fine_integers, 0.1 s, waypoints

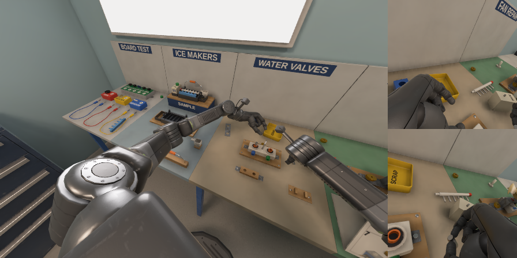R 591 -37 60, 11 8 -99, 88 -46 6, 2, tips 18 34 106, 18 57 108, 6 45 65, -10 42 58, -22 41 53. L 647 130 104, -7 -82 -57, -100 8 0, 22, tips 15 -21 124, 15 -72 125, 7 -43 74, -10 -40 66, -22 -39 59. Base. Head 42 42. Camera 74 58 572, 52 50 -69, 67 -74 -3
59054,-3738,5958,-26702,-16223,-2088,167,1765,3416,10610,1845,5698,10782,619,4466,6473,-973,4184,5772,-2165,4084,5279,64655,13043,10355,15634,-16984,8155,2158,1486,-2128,12431,1503,-7224,12541,667,-4347,7361,-952,-4000,6566,-2156,-3882,5941,0,0,0,7411,7336

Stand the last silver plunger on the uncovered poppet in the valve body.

59981,1175,7958,-24337,-13205,-8137,0,1844,3691,10478,1949,5233,10569,617,4426,6478,-979,4201,5754,-2087,3969,5304,64665,13049,10401,15571,-17070,8113,2207,1498,-2113,12433,1496,-7198,12540,664,-4347,7370,-962,-3993,6581,-2128,-3882,5891,4,25,-1,7391,7342
